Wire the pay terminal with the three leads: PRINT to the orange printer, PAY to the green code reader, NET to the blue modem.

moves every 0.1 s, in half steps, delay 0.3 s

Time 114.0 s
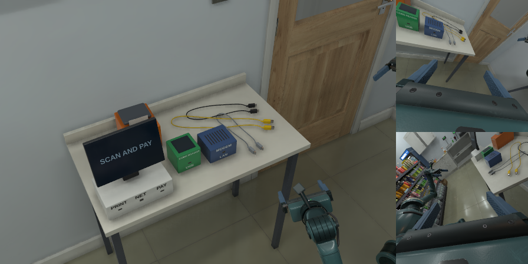C543 R663726552422530446457538582110e748761548 L566743444499541591596475513110e595779356

hold
B502501500
B506505500
B512510500
B519515500
B525519500
B530523500
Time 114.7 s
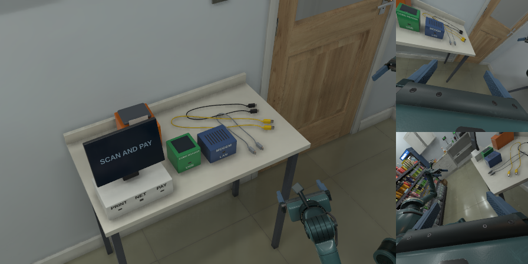C543 R660726552422530446457538582110e745761548 L563743444499541591596475513110e592779356

B534526500
B538530500
B542532500
B545535500
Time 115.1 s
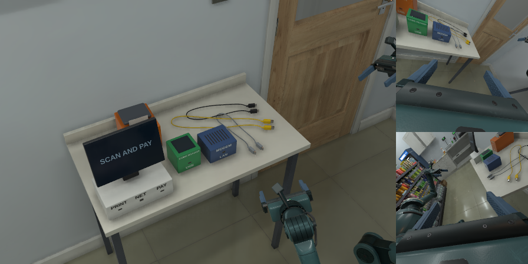C543 R644726552422530446457538582110e729761549 L547743444499541591596475513110e576779356

B547536499
B548537499
B548537500
B548537500
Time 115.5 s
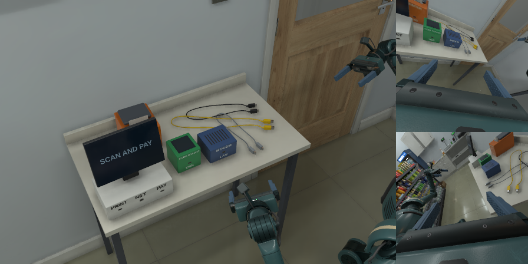C543 R620726553422530446457538582110e705761549 L523743445499541591596475513110e552779357

B547536500
B545535500
B541533500
B538530500
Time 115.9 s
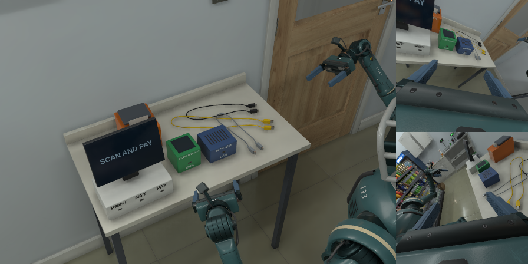C543 R593726554422530446457538582110e679761550 L496743446499541591596475513110e526779358

B534526500
B530522500
B524519500
B518515500
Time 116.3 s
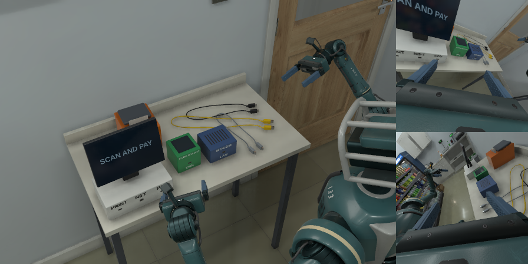C543 R572726554422530446457538582110e657761550 L475743446499541591596475513110e504779358

B512510500
B506504500
hold
hold
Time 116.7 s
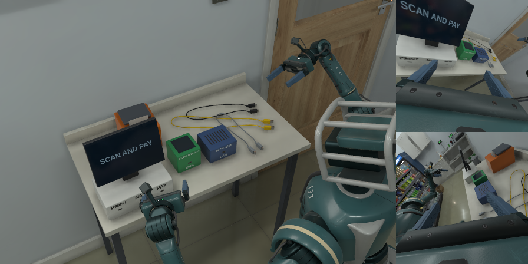C543 R561726554422530446457538582110e647761550 L464743446499541591596475513110e493779358

hold
hold
R493506505501506497494
R486514509503512497478
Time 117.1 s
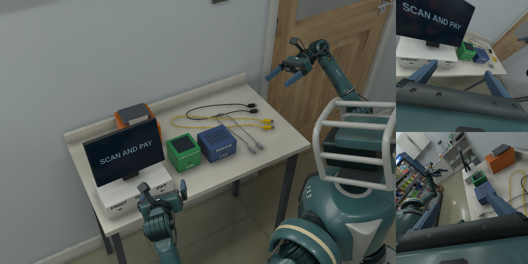C543 R561726554422530446457538582110e646761550 L464743446499541591596475513110e493779358

R476524515506520493500
R465532521507526491475
R461536527508532488500
R460538530510534486475
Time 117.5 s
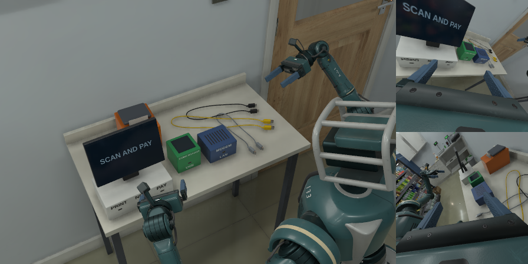C543 R558729556418533453466537586088e648761550 L464743446499541591596475513110e493779358

R459538528510534488500
R461538527510534488475
R464540528510534488500
R464540528508534488485
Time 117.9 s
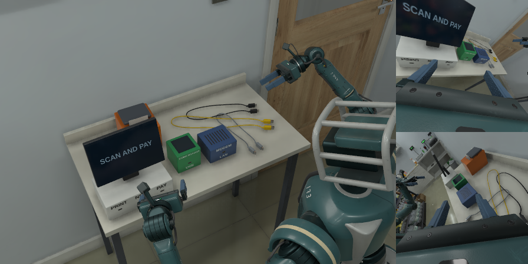C543 R549737562413544476491533594055e649760550 L464743446499541591596475513110e493779358

R465546528509534490500
R469552526511534490500
R473562525511534490500
R476566526511534490500
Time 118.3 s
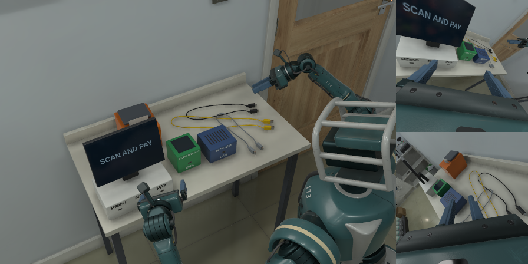C543 R541746568415552502518525595031e648760550 L464743446499541591596475513110e493779358

R477570525511534490500
R477568525513536489500
R477568525513534489500
R479568525512534491500
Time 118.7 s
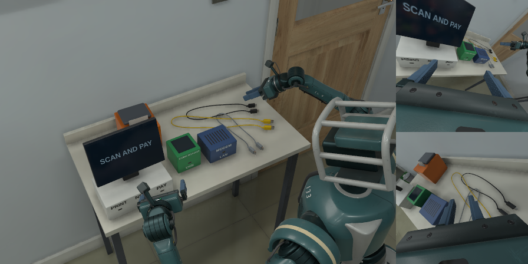C543 R536760574423558527543515589031e645763550 L464743446499541591596475513110e493779358

R479568525512532491500
R479564525510528492500
R479560525507518495500
R480556522503510497500
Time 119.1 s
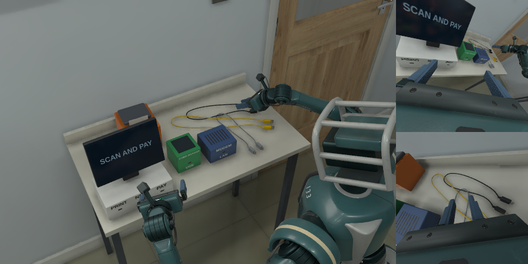C543 R531775579437559550564504577031e636769550 L464743446499541591596475513110e493779358

R485542516
R489526510
R495512504
hold
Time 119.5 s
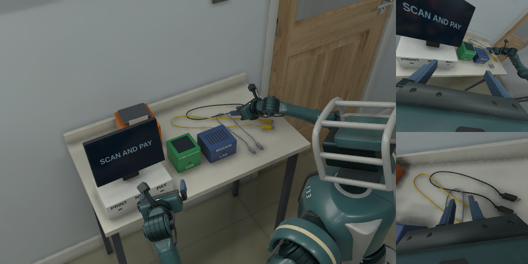C543 R527786584443560557571500570031e630774548 L464743446499541591596475513110e493779358

R500500500
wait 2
R494506507500500500496
R488514513500498500490
R481520518
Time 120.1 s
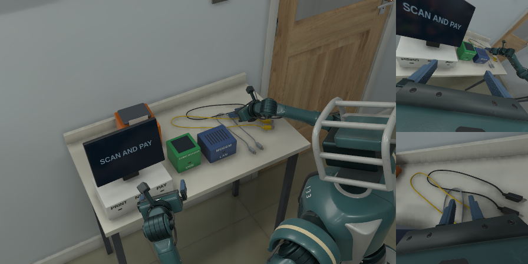C543 R526788584443560557571500571031e630775548 L464743446499541591596475513110e493779358

R475524520500498500497
R475524520
R481522518501498502500
R490516512
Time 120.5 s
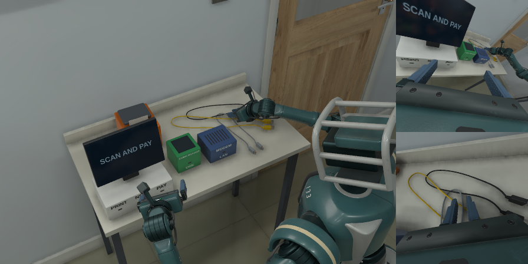C543 R523791587443560556570500571018e627776548 L464743446499541591596475513110e493779358

R496512506
hold
R498508501499500498500
R498508501499500498482
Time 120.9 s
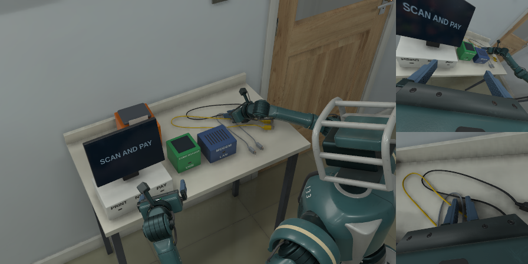C543 R520795590442559556569500572018e625777547 L464743446499541591596475513110e493779358

hold
R499508503
hold
hold
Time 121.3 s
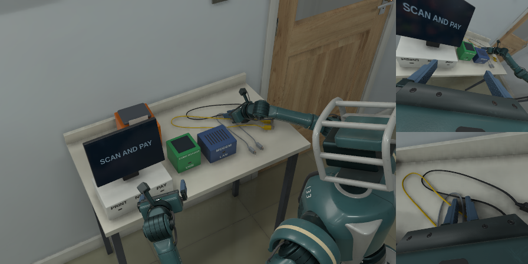C543 R520795590442559556569500572010e624777547 L464743446499541591596475513110e493779358

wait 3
R493506511500500500500
R485502523501500502500
R468496542503498503500
R498502501500500500500
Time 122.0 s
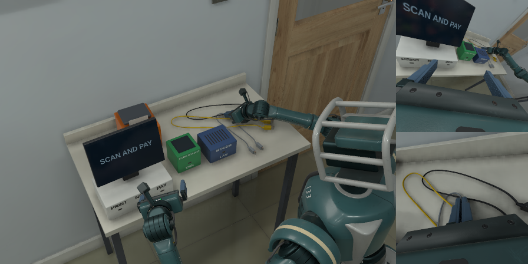C543 R520795590442559556569500572003e624777547 L464743446499541591596475513110e493779358

hold
hold
hold
hold
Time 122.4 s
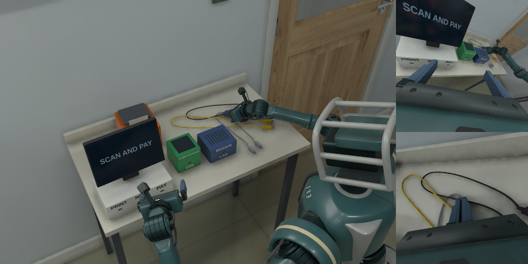C543 R519795592442559556569500572003e623777547 L464743446499541591596475513110e493779358

R500492500501500502500
R499480503503498503500
R490468512504498505500
R479464525505498507500
R468470540505498507500
R459474551505498507500
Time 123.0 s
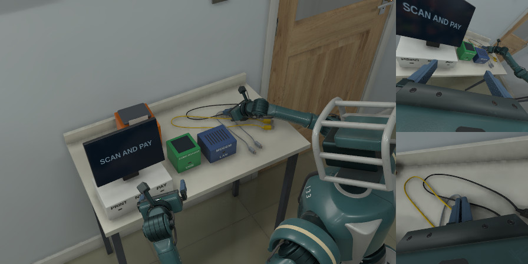C543 R518791593440556557569500573003e623776547 L464743446499541591596475513110e493779358

R456474555504498505500
R457470552504498505500
R461462544504498505500
R466454534504500505500
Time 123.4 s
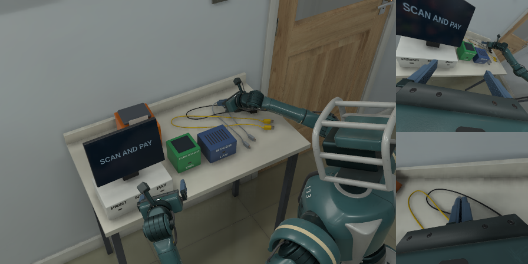C543 R510785603437552557567501574003e614773548 L464743446499541591596475513110e493779358

R475442520502500506500
R486432509
R492424503503500501500
R493422498503498501500
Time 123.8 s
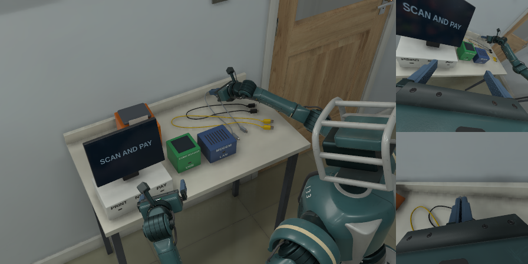C543 R502776610434549558567502574003e604767547 L464743446499541591596475513110e493779358

R495424498501498504500
R495424498
R495422498501500502500
R497422497503500501500
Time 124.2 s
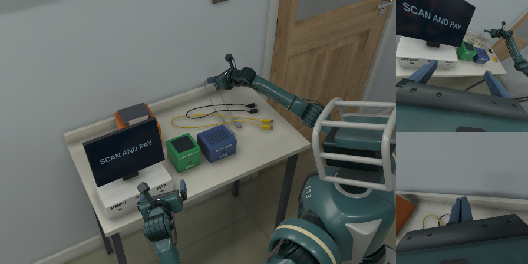C543 R501759611433547558566502575003e601759548 L464743446499541591596475513110e493779358

R500424496
R500424494501500502500
R501422491501500504500
R504424492
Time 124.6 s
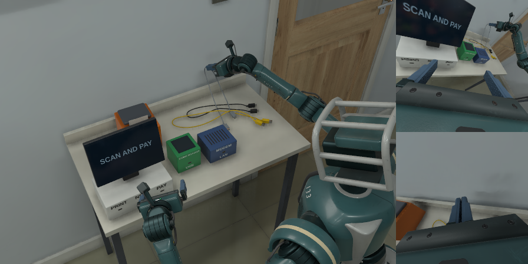C543 R500743610433546558566502575003e598751548 L464743446499541591596475513110e493779358

R504424492503498501500
R502424493
R502424493501500502500
R504424492501500504500
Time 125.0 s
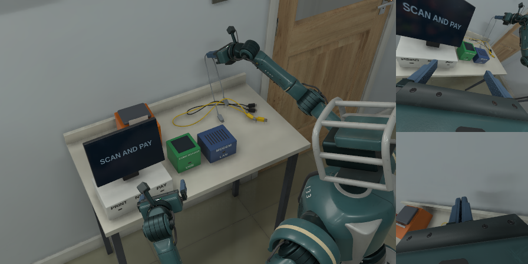C543 R501726609432544558566502575003e595741547 L464743446499541591596475513110e493779358

R504426492
R504432492
R502448493
R501466497
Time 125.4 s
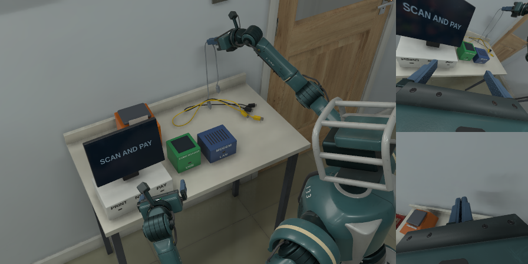C543 R501710607431543558565503576003e592731544 L464743446499541591596475513110e493779358

R500484500
R500494500501500502500
hold
hold
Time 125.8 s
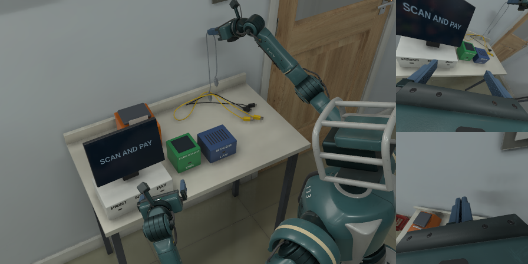C543 R502702606431543558565502576003e590724541 L464743446499541591596475513110e493779358

hold
hold
hold
hold
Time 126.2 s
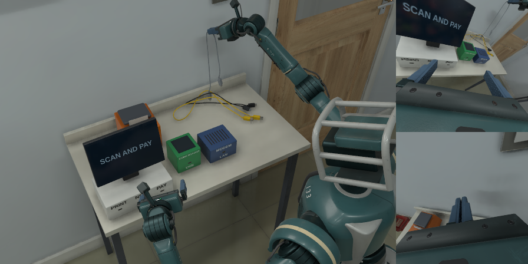C543 R501701606430542558565503576003e590724541 L464743446499541591596475513110e493779358

hold
hold
hold
hold
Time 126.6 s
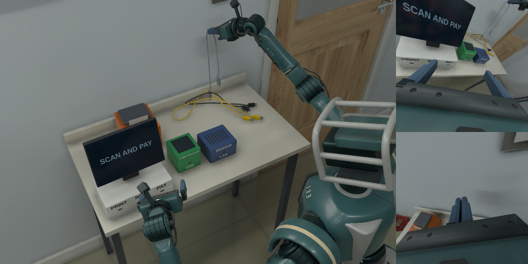C543 R502702606430542558565503576003e590724541 L464743446499541591596475513110e493779358

hold
hold
hold
hold
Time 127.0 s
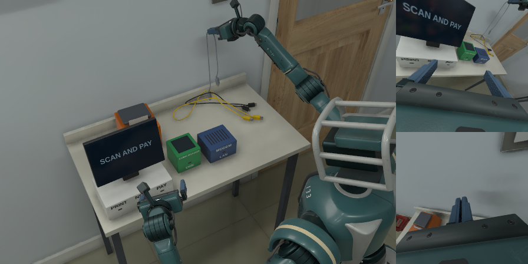C543 R502702606430542558565503576003e590724541 L464743446499541591596475513110e493779358

hold
hold
hold
hold
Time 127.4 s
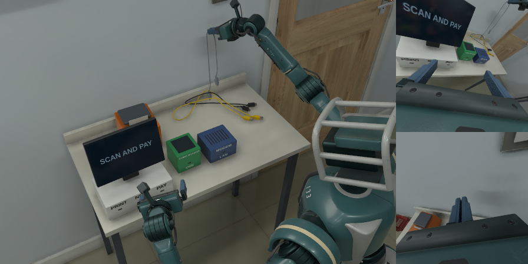C543 R502702606430542558565503576003e590724541 L464743446499541591596475513110e493779358

hold
hold
hold
hold
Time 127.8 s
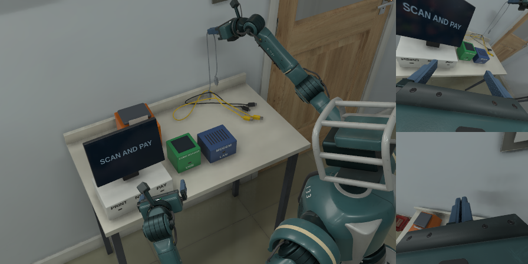C543 R502702606430542558565503576003e590724541 L464743446499541591596475513110e493779358

hold
hold
hold
hold
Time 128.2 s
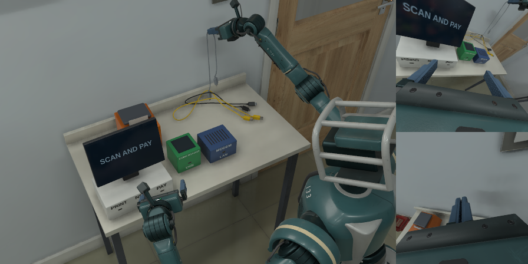C543 R502702606430542558565503576003e590724541 L464743446499541591596475513110e493779358

hold
hold
hold
hold
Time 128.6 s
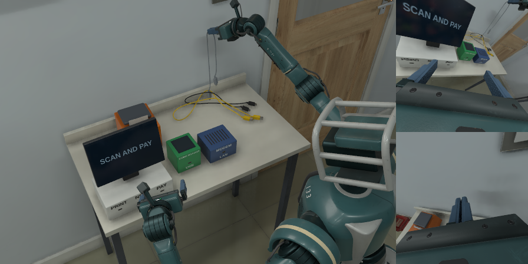C543 R502702606430542558565503576003e590724541 L464743446499541591596475513110e493779358

R504500492
R510500481
R520500469
R528500455500498500500
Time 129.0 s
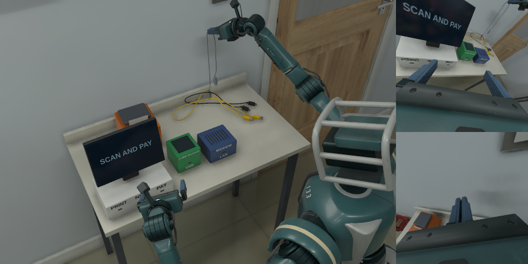C543 R502701605430542558565503576003e590725542 L464743446499541591596475513110e493779358

R532500448
R535498444497498499500
R537496444497498499500
R537496446497498499500
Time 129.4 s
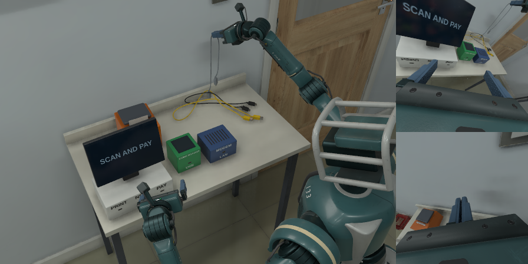C543 R507702597430541558565503576003e597731547 L464743446499541591596475513110e493779358

R536496448
R533496451497498499500
R525496465
R516498479500498500500
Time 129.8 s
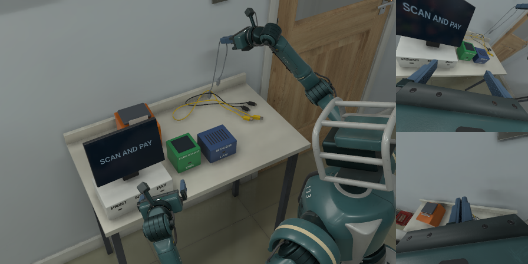C543 R515701585430542557564503577003e603734550 L464743446499541591596475513110e493779358

R507500489
hold
hold
R500498500
